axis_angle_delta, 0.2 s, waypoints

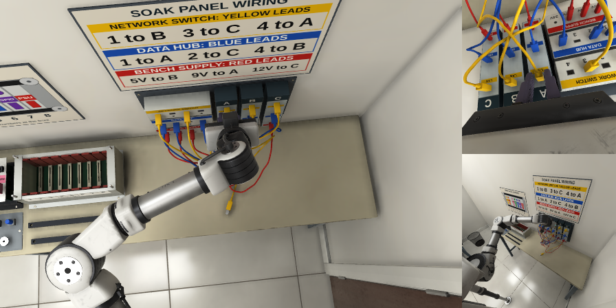R 807 -241 273, 66 -9 -74, 13 99 0, 22. Base. Camera 491 -165 1189, 24 -6 -97, -25 -97 0

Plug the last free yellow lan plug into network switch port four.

position: -0.6 0.1 0.5; gripper: 2.8
base: 0.0 0.0 0.0
